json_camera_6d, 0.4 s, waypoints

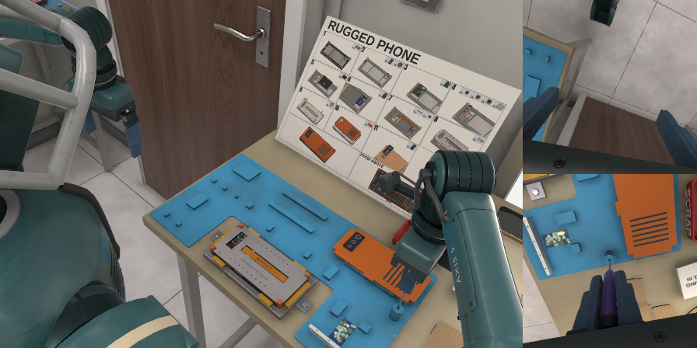R 221 156 645, -3 73 68, 67 -49 56, 14. L -278 -67 815, -4 73 68, -84 -39 37, 110. Base. Camera 1495, 3 -73 -68
{"right": {"position": [0.221, 0.156, 0.645], "rotation": [-0.741, -0.473, 0.476, 0.671, -0.490, 0.557], "gripper": 0.014}, "left": {"position": [-0.278, -0.067, 0.815], "rotation": [-0.539, 0.562, -0.627, -0.841, -0.392, 0.372], "gripper": 0.110}, "base": [0.000, 0.000, 0.000]}

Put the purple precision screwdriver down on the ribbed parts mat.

{"right": {"position": [0.221, 0.161, 0.648], "rotation": [-0.741, -0.474, 0.477, 0.671, -0.489, 0.557], "gripper": 0.000}, "left": {"position": [-0.279, -0.067, 0.815], "rotation": [-0.539, 0.562, -0.627, -0.841, -0.392, 0.372], "gripper": 0.110}, "base": [0.000, 0.000, 0.000]}
